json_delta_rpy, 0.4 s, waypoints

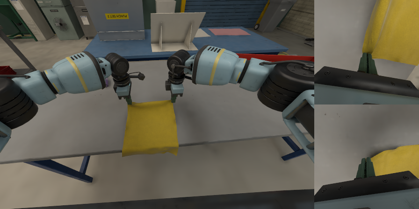R 605 -109 65, 0 0 -100, -100 -3 0, 3. L 610 118 59, 0 -5 -100, -100 -2 0, 2. Base. Head -3 48. Camera 202 -4 483, 67 -3 -74, -5 -100 0

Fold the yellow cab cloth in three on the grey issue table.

{"right": {"position": {"x": 30.9, "y": 0.6, "z": -26.4}, "rotation": {"roll": 0.0, "pitch": -0.2, "yaw": 0.0}, "grip": 0.04}, "left": {"position": {"x": 29.8, "y": 0.2, "z": -24.6}, "rotation": {"roll": 0.7, "pitch": -0.6, "yaw": -0.3}, "grip": 0.04}, "base": {"forward": -0.1, "left": 0.1, "turn_left": 0.0}}
